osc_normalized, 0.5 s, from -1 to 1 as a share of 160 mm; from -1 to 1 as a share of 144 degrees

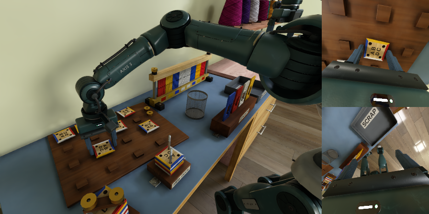R 400 -116 301, 0 0 -100, 0 -100 0, 110. L 239 668 29, 0 0 -100, -26 97 0, 65. Base. Camera -196 607 439, 81 -25 -53, -29 -96 2

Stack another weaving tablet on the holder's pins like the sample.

[0.000, 0.000, 0.000, 0.000, 0.000, 0.000, -1.00, -0.004, -0.002, 0.039, 0.000, 0.000, 0.000, 0.04, 0.000, 0.000, 0.000]
